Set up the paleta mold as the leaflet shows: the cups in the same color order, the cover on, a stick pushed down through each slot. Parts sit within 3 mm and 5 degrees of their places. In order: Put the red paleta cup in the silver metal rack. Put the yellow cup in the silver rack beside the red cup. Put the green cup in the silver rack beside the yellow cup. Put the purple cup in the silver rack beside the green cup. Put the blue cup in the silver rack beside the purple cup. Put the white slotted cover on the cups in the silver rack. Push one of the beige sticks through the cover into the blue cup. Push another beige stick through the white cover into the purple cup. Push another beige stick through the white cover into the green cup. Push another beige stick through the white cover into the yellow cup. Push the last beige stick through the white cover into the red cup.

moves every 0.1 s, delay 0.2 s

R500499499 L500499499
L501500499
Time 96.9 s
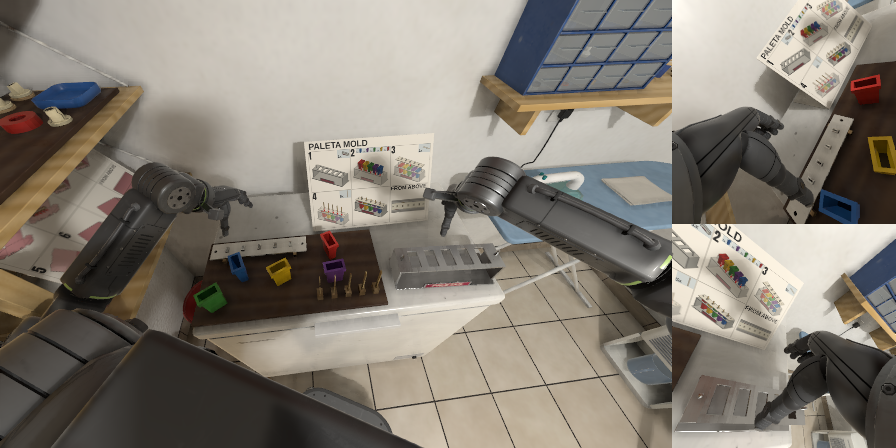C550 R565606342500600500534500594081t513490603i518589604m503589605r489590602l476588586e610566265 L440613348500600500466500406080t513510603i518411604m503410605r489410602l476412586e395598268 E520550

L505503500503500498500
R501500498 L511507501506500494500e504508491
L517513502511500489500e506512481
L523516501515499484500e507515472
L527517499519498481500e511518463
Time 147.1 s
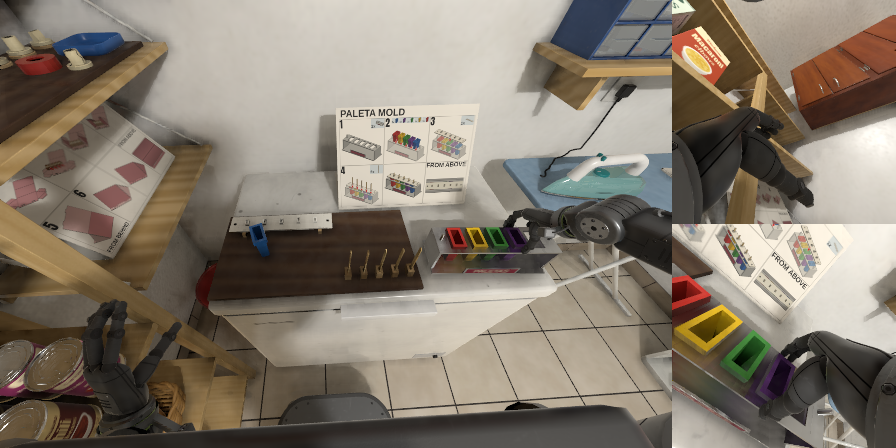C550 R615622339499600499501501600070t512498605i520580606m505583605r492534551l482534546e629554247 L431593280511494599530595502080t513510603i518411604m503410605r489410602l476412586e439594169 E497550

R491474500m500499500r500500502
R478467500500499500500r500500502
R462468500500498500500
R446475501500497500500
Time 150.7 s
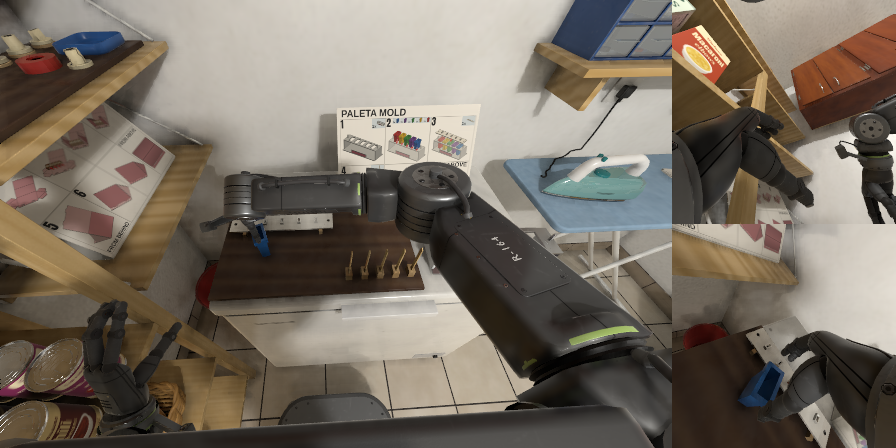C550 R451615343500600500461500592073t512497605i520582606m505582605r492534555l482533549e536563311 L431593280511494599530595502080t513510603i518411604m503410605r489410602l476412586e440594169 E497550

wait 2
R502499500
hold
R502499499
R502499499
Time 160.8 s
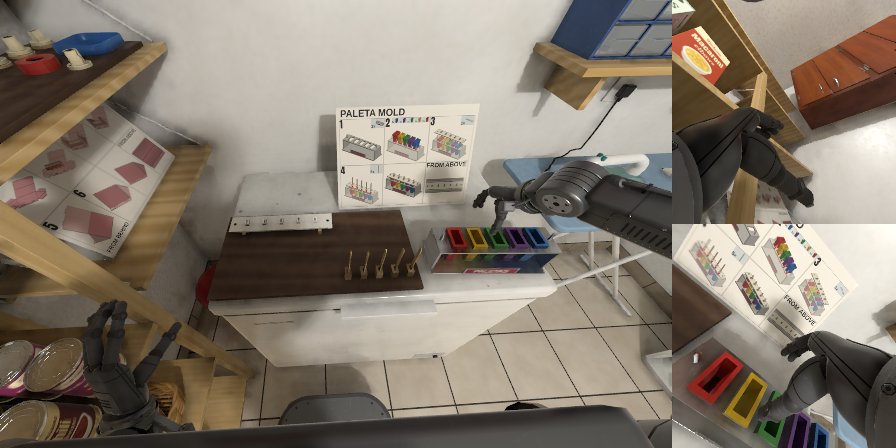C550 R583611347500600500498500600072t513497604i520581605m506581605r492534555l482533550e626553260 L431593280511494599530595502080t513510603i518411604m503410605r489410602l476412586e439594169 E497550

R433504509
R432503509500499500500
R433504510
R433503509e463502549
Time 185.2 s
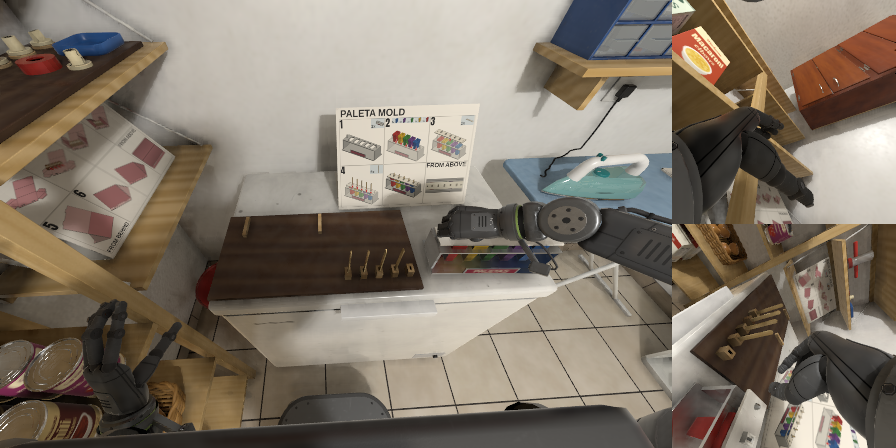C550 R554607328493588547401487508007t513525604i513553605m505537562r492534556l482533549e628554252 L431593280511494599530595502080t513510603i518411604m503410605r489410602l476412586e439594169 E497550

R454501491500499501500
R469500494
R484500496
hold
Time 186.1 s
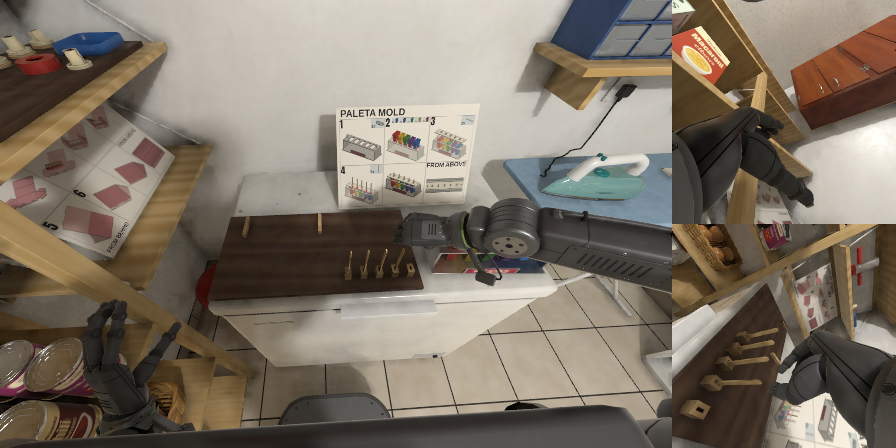C550 R539607325491588547401486507007t513525604i513553605m505537562r492534556l482533549e625554264 L431593280511494599530595502080t513510603i518411604m503410605r489410602l476412586e439594169 E497550

R503521499
R502520499t500502500i500497500
R500515499t499504500i500495500
R500509500t499504500i500495500
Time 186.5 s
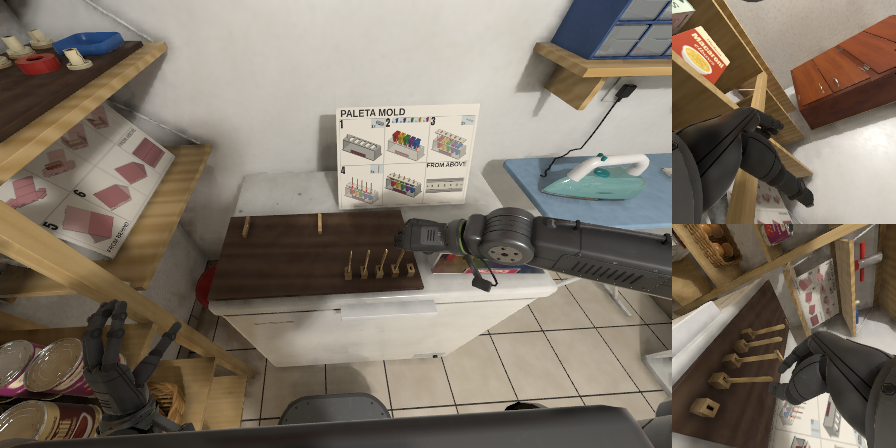C550 R540613325492588547401486510007t513525604i513553606m505537562r492534556l482533549e625556264 L431593280511494599530595502080t513510603i518411604m503410605r489410602l476412586e439594169 E497550

Rt500504500i501494500
Rt500504500i501494500
R499500499t500504500i501494499
Rt500504500
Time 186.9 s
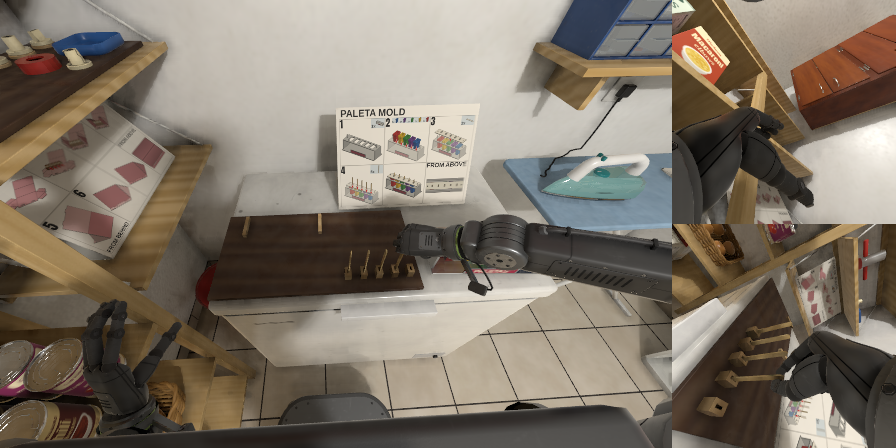C550 R540616325492588547401486510000t513531604i514545606m505537562r492534556l482533549e625557265 L431593280511494599530595502080t513510603i518411604m503410605r489410602l476412586e439594169 E497550

Rt500501500
Rt501505498i501494498m500500499r500500499
Rt501507497i501492497m500500497r500500497l501500498
R500498499
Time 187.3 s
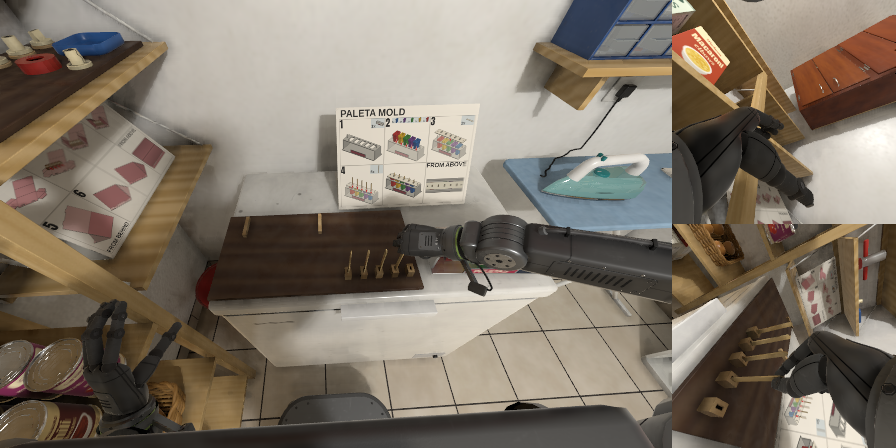C550 R540616325492588547401486510000t513532605i514543605m505537562r492534556l482533549e625557265 L431593280511494599530595502080t513510603i518411604m503410605r489410602l476412586e439594169 E497550

R500489499t501507498m500500497r500500497
R500477500m500500497l500500498
R504460501r500500498
R510449502m500500497r499500498l500500498
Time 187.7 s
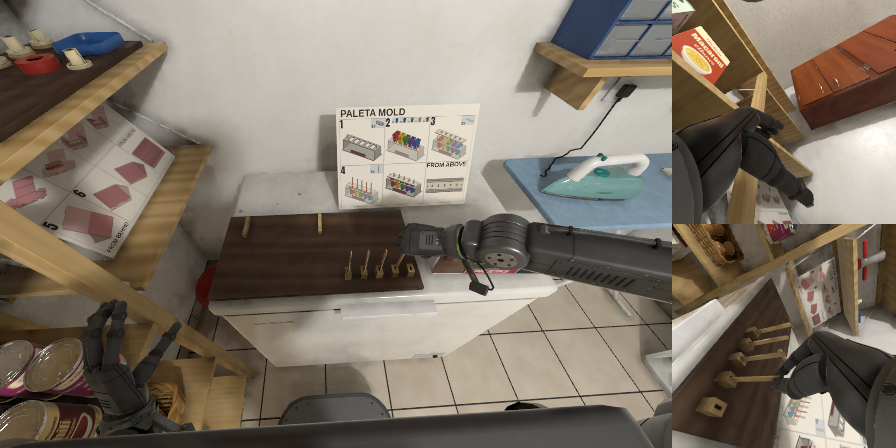C550 R540613325493588547401486510000t513532604i514542605m505537558r492534552l483533547e625556264 L431593280511494599530595502080t513510603i518411604m503410605r489410602l476412586e439594169 E497550

R524445504
R538450506m500500498r500501498l500501498
R552460509500501500500
R560471511
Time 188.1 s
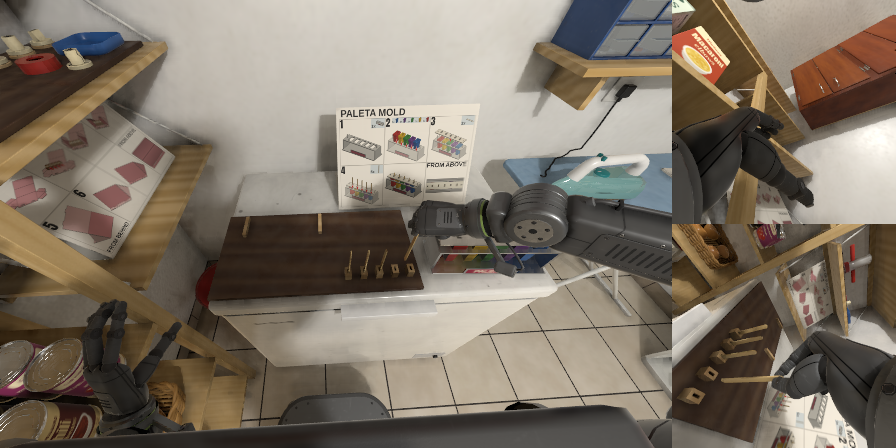C550 R547596326493588547401487510000t513532604i514542605m505537555r492534550l482533545e628552256 L431593280511494599530595502080t513510603i518411604m503410605r489410602l476412586e439594169 E497550

R566481513
R568488514r499501499
R569493514
R570495514500501499500
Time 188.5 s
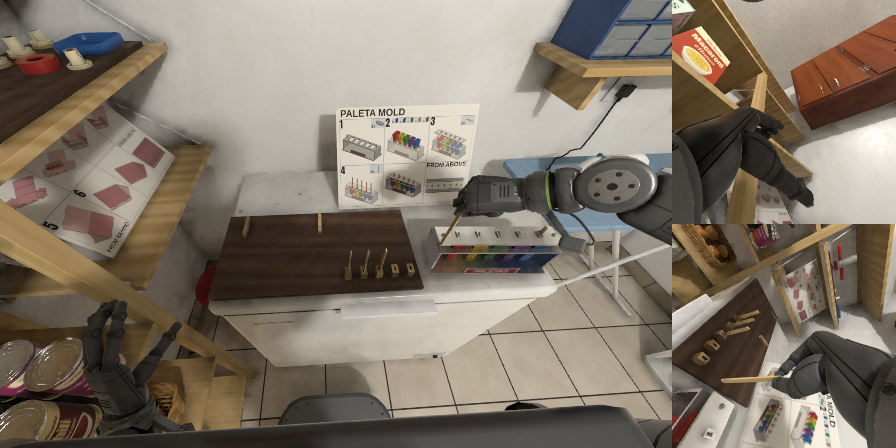C550 R569587330493588547402486510000t513532604i514542605m505537555r492535549l482534544e630551245 L431593280511494599530595502080t513510603i518411604m503410605r489410602l476412586e439594169 E497550

R570497513
R570498513500502499500
R569500513
R566502512
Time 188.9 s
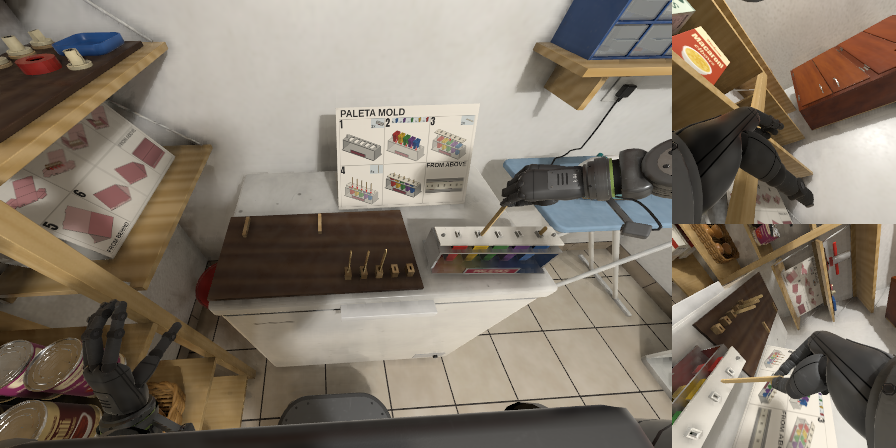C550 R595586335493588548402486511000t513532604i514542605m505537555r491535548l482534544e630551242 L431593280511494599530595502080t513510603i518411604m503410605r489410602l476412586e439594169 E497550

R554506510
R540509507
R522508505
hold
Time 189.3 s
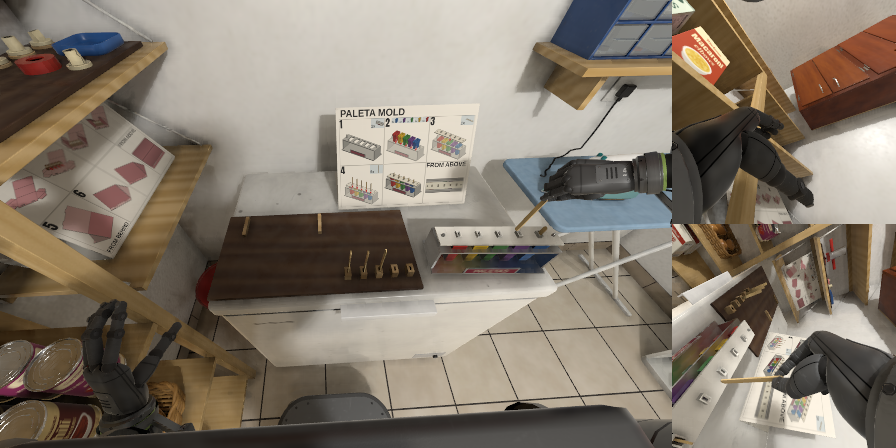C550 R612587338493588548402486511000t513532604i514542605m505537555r491535548l482534544e629551245 L431593280511494599530595502080t513510603i518411604m503410605r489410602l476412586e439594169 E497550

hold
hold
hold
R498503499500501498500
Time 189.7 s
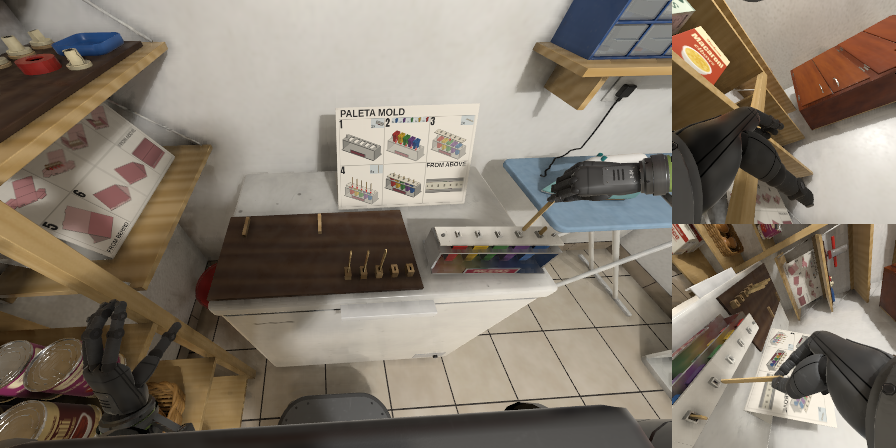C550 R615588339494588548402487512000t513532604i514542605m505537555r491535548l482534544e629551246 L431593280511494599530595502080t513510603i518411604m503410605r489410602l476412586e439594169 E497550

R497506500500500497500
R497508500
R498508500500500499500
R499508500
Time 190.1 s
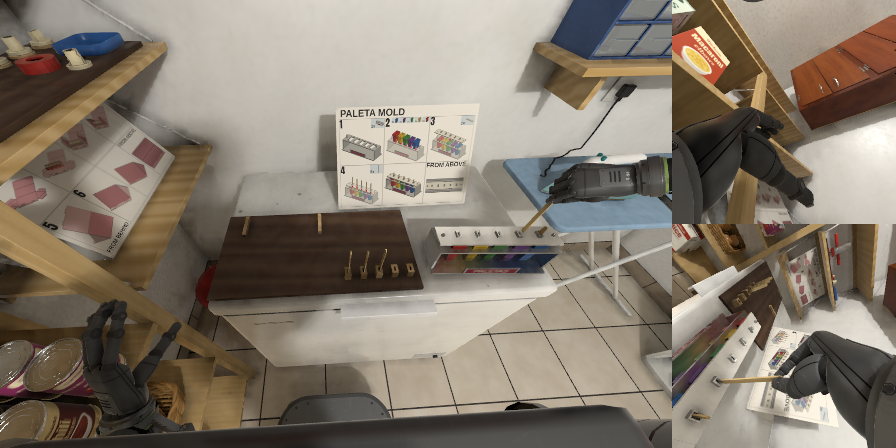C550 R614591339496588547401489512000t513532604i514542605m505537555r491535548l482534544e629551245 L431593280511494599530595502080t513510603i518411604m503410605r489410602l476412586e439594169 E497550

R499508499
hold
hold
hold
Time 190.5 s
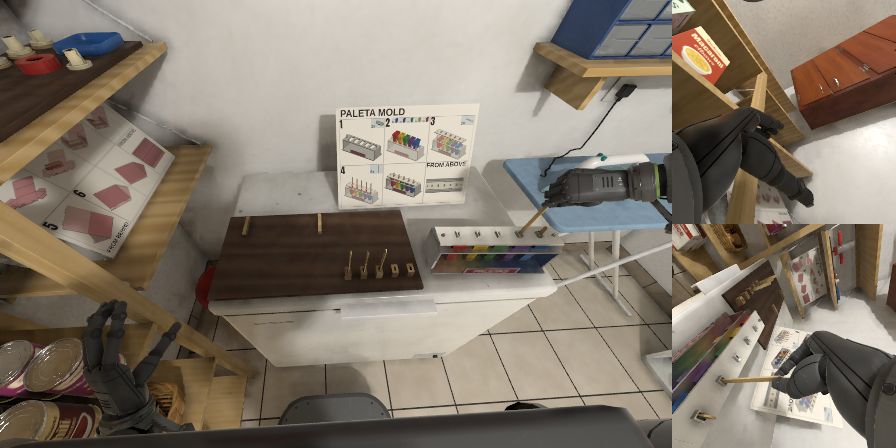C550 R614593339496588548401489512000t513532604i514542605m505537555r491535548l482534544e629551245 L431593280511494599530595502080t513510603i518411604m503410605r489410602l476412586e439594169 E497550

hold
R499500500
R499501500
R499509500t501508497i501494498
R499518500500499500500
R499529500500498500500
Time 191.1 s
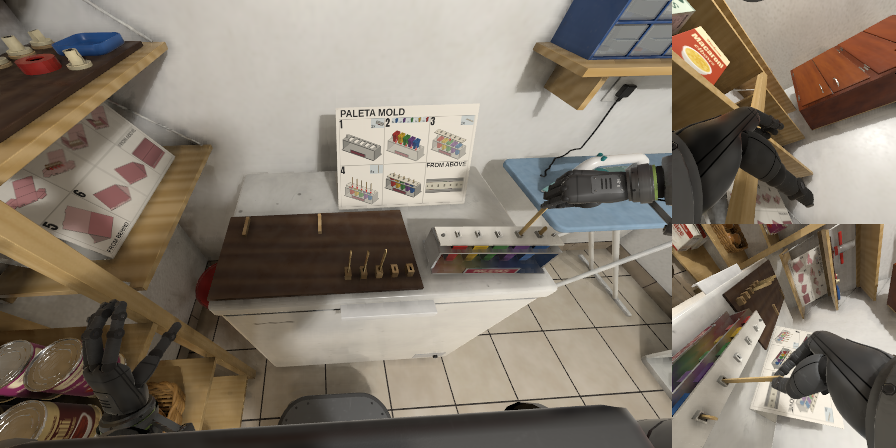C550 R614594339496588548401489512000t513532604i514543605m505537555r491535548l482534544e629552245 L431593280511494599530595502080t513510603i518411604m503410605r489410602l476412586e439594169 E497550

R499535500500498499500
R499538500500498499500
R499536500500498499500
R499528499
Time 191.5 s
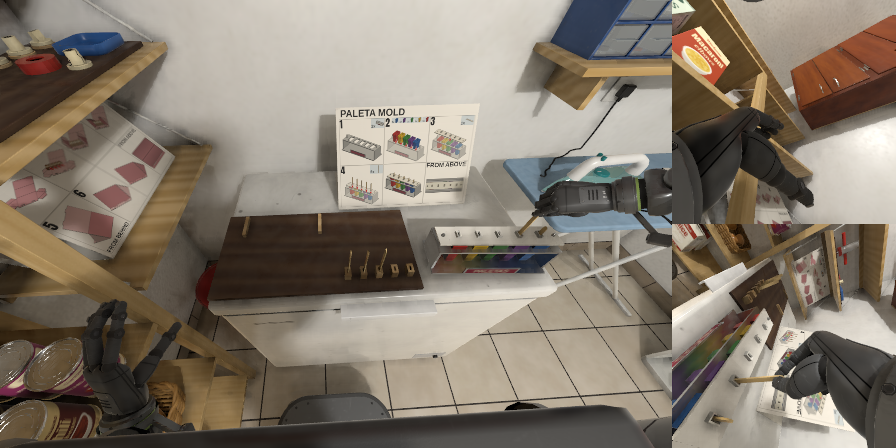C550 R614604339495588547401489510000t512533604i514543605m505537554r491535548l482534544e629553248 L431593280511494599530595502080t513510603i518411604m503410605r489410602l476412586e439594169 E497550

R499520499500499500500
R499511499
Rt501505498i501495498
R499501500t500502499i500498499
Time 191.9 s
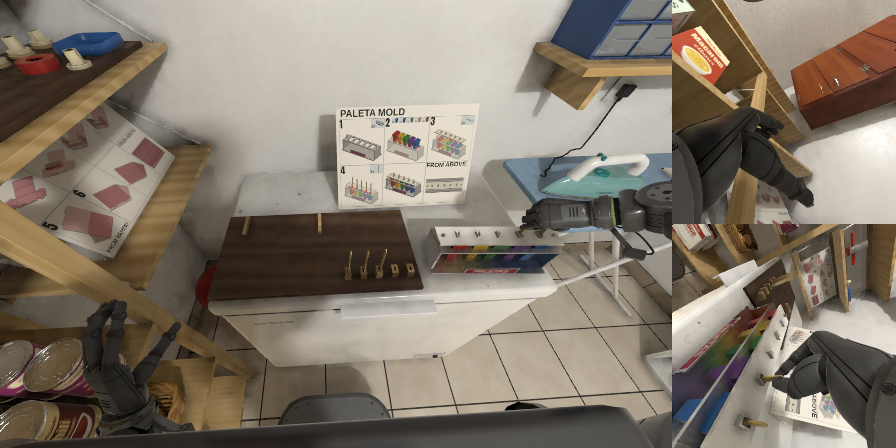C550 R614613339494588547401489509000t512533604i514543605m505537554r491535548l482534544e629554250 L431593280511495599530595502080t513510603i518411604m503410605r489410602l476412586e439594169 E497550

R499501500t500499500i500501500
R499502500t500499500i500501500
Rt501498500i500502500
R499501499t501497500i500502500
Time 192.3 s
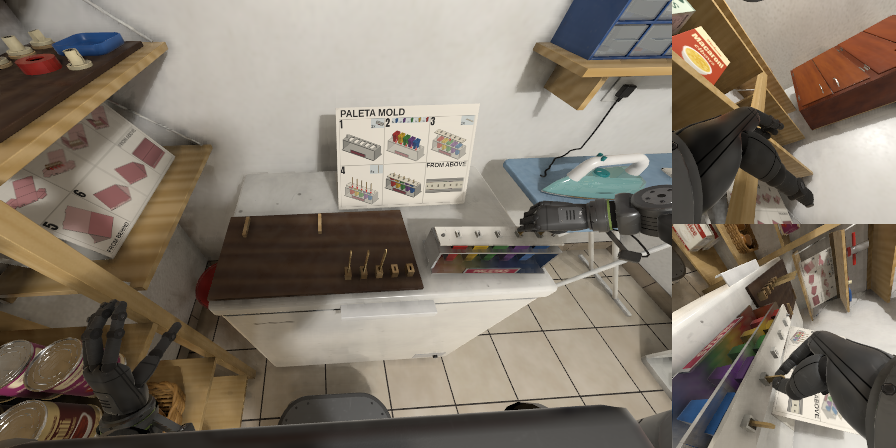C550 R614614339494588547401489509000t512532604i514544605m505537554r491535548l482534544e629554251 L431593280511494599530595502080t513510603i518411604m503410605r489410602l476412586e439594169 E497550

Rt500494500i499507500m500500501r500500501l500500501
R499500499i499508500m500500504r500500503l500499502
Rt500497501i499506500l501498503
Rm500500503r500500503l501498503
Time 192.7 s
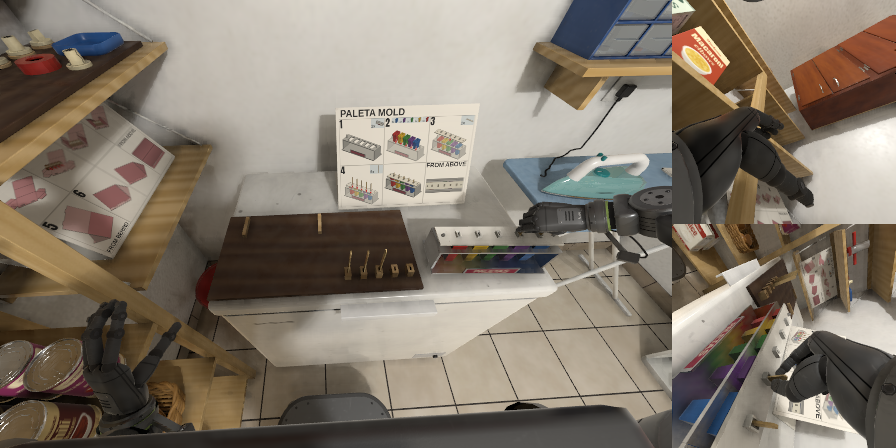C550 R614615339494588547401489509003t512527604i513549605m505537555r491535549l482534544e629554250 L431593280511494599530595502080t513510603i518411604m503410605r489410602l476412586e439594169 E497550

Rm500501503r500500503
Rm500500502r500500502
R499498500m500500502r500500502l500500501
R499490500
R498481500m500500501
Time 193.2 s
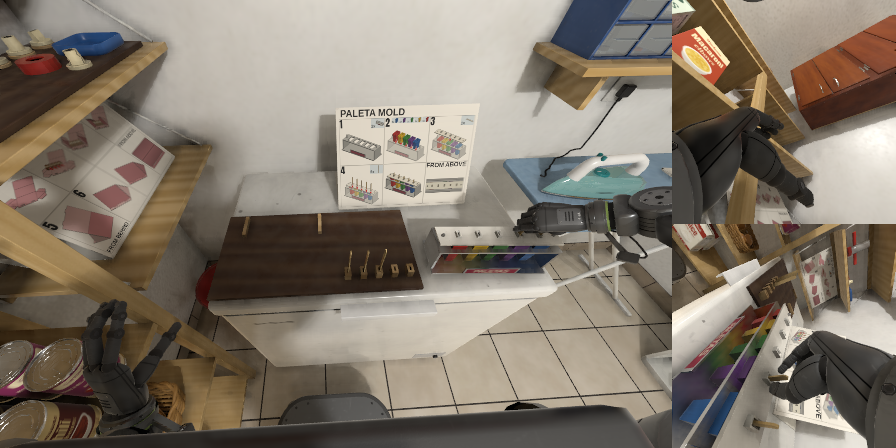C550 R614615339494588547401489509007t512525605i513553605m505537560r491535553l482532548e629554251 L431593280511494599530595502080t513510603i518411604m503410605r489410602l476412586e439594169 E497550

R491476498m500500501r500499501l500501501
R480476496
R464482493
R450488491500499500500m500500501l500500501
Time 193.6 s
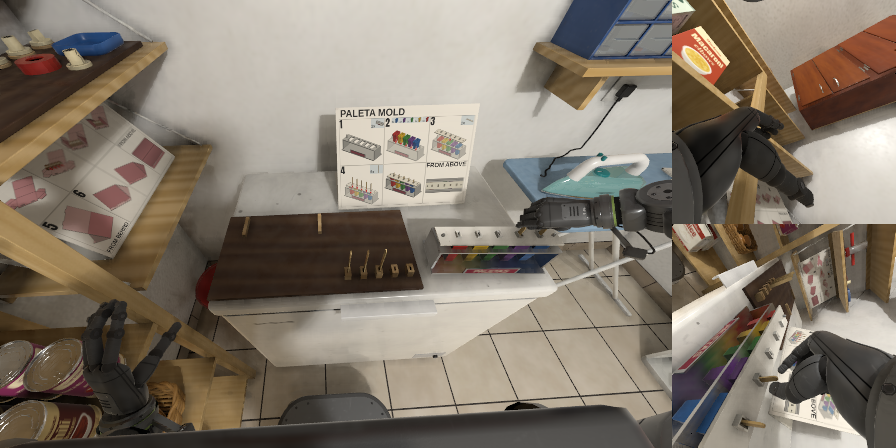C550 R613609339495588547401489509007t512525605i513553605m505537562r491534555l482532549e629553248 L431593280511494599530595502080t513510603i518411604m503410605r489410602l476412586e439594169 E497550

R440495489
R436499488500499501500
R435501488
R435501488
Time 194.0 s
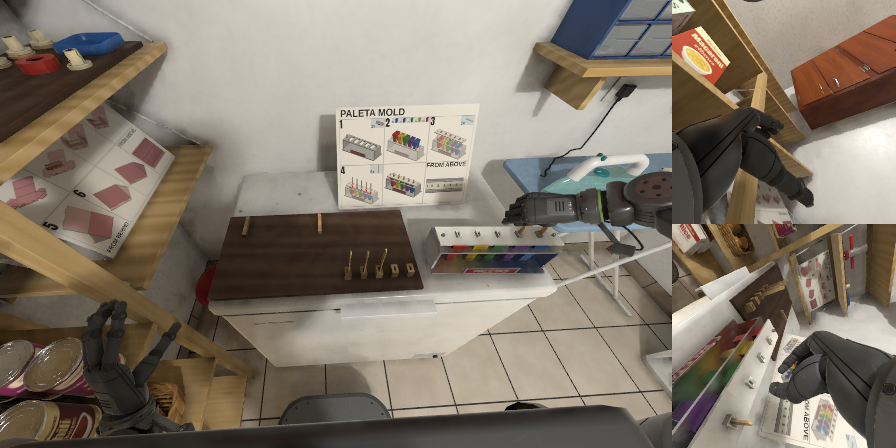C550 R596606336495588547401490508007t512525605i513553605m505537563r491534555l482533550e629552245 L431593280511494599530595502080t513510603i518411604m503410605r489410602l476412586e439594169 E497550

R434501488500499501500
R434502488
R434501488500499502500
R434502488
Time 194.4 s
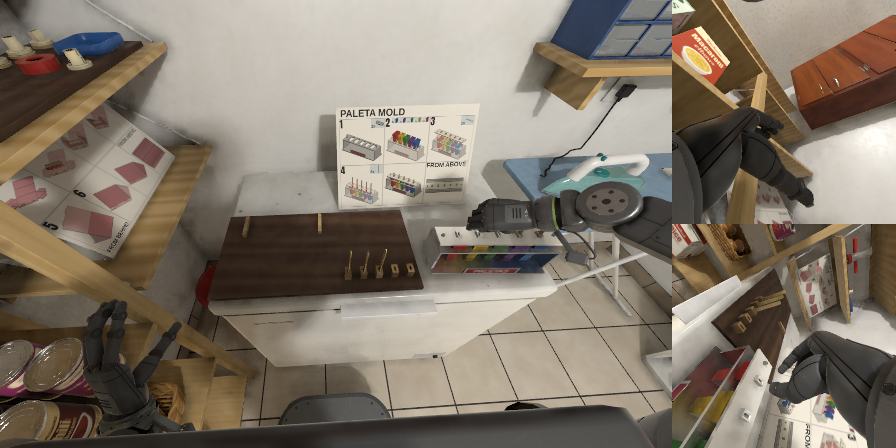C550 R572606332494588547401489508007t512525605i513553605m505537563r491534555l482533550e629553248 L431593280511494599530595502080t513510603i518411604m503410605r489410602l476412586e439594169 E497550

R435501488e494504532
R435501488500499501500e491502537
R437501488e487503541
R440501488
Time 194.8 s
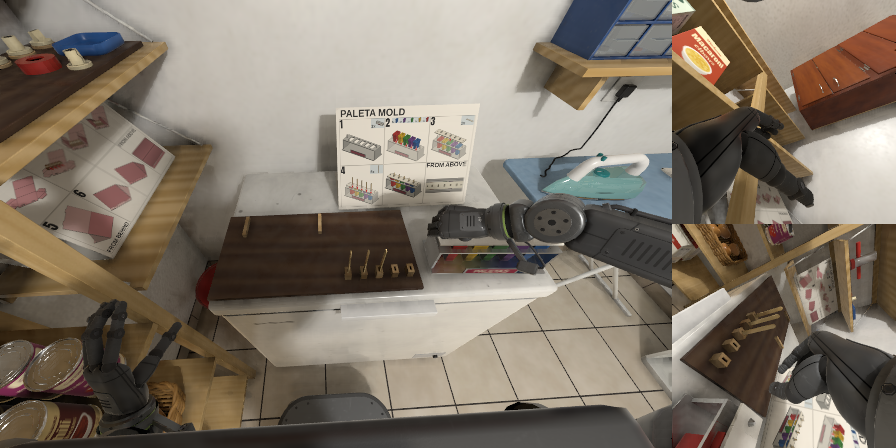C550 R549607328493588547401488507007t512525605i513553605m505537563r491534555l482533550e627554258 L431593280511494599530595502080t513510603i518411604m503410605r489410602l476412586e439594169 E497550

R450501490500500501500
R462500493
R478500496
hold
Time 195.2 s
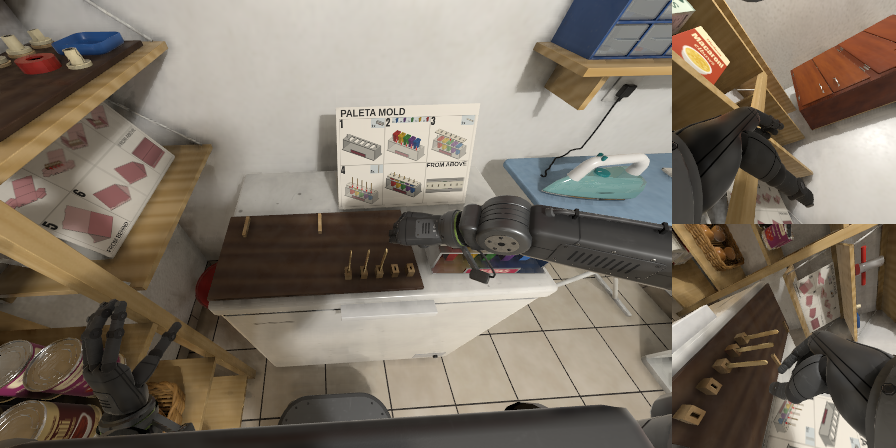C550 R532607325492588547401488507007t512525605i513553605m505537563r491534555l482533550e622556271 L431593280511495599530595502080t513510603i518411604m503410605r489410602l476412586e439594169 E497550

hold
hold
R500500499
hold
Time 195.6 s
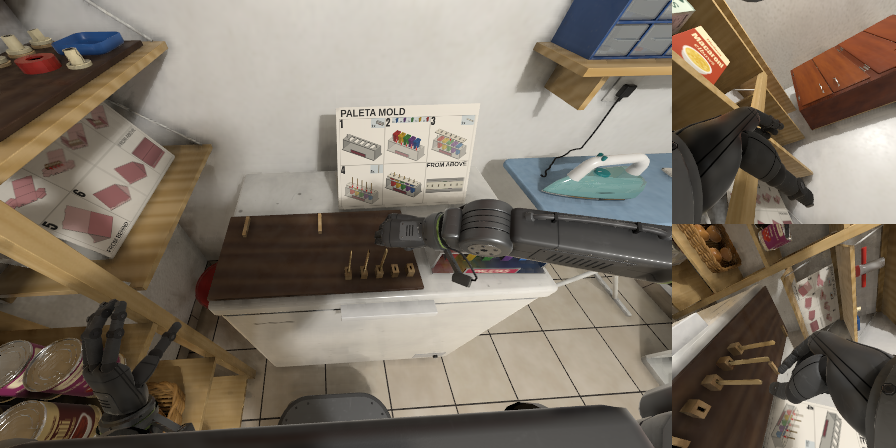C550 R529607324492588547401487507007t512525605i513553605m505537563r491534555l482533550e621557273 L431593280511494599530595502080t513510603i518411604m503410605r489410602l476412586e439594169 E497550

hold
R500501499
hold
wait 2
R501507499500501500500
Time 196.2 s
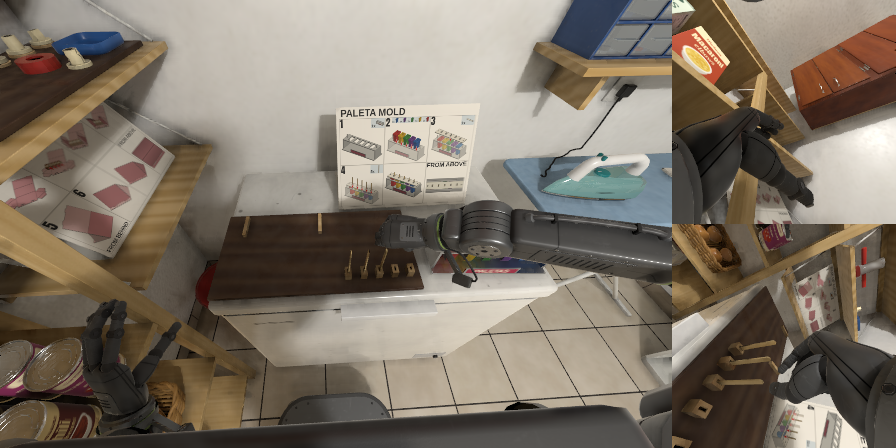C550 R529608324492588547401487507007t512525605i513553605m505537563r491534555l482533550e621557272 L431593280511494599530595502080t513510603i518411604m503410605r489410602l476412586e439594169 E497550

R502514500500503500500
R502519500
R501519500t500504500i500497500
R501514499t500506500i500495500
R500508499t500506500i501495500
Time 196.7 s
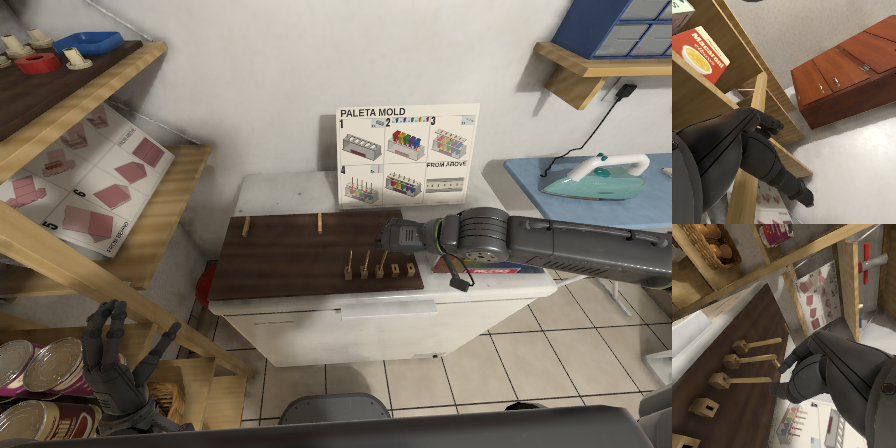C550 R530613324493588547401487509006t513526605i513553605m505537563r491534555l482533550e621560272 L431592280511494599530595502080t513510603i518411604m503410605r489410602l476412586e439594169 E497550

R500503499t500506500i501494500
Rt500506500i501495500
Ri501494500
Rt500505498i500495498m500500499
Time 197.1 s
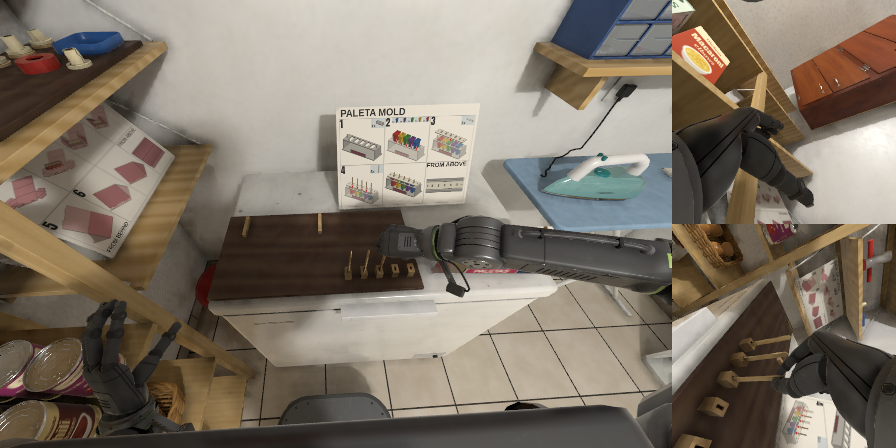C550 R530615324493588547401487509000t513533605i514546606m505537563r491534555l482533550e621561272 L431593280511494599530595502080t513510603i518411604m503410605r489410602l476412586e439594169 E497550

Rt501508496i501491496m500500497r500500498l501500498
Rt501509496i501493497
Ri501496498m500500497r500500497
Rt502510497i501497498m500500497l501500498
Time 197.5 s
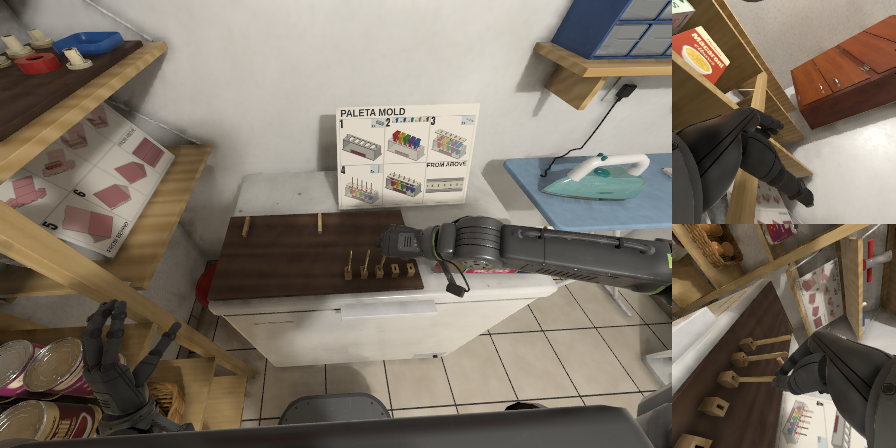C550 R530615324493588547401487509000t512532605i514542605m505537560r491534554l482533549e621561272 L431593280511494599530595502080t513510603i518411604m503410605r489410602l476412586e439594169 E497550

Rr500500498
R499499500i500497498m500500497r500500498l500500498
hold
Rm500500498r500500498l500501498
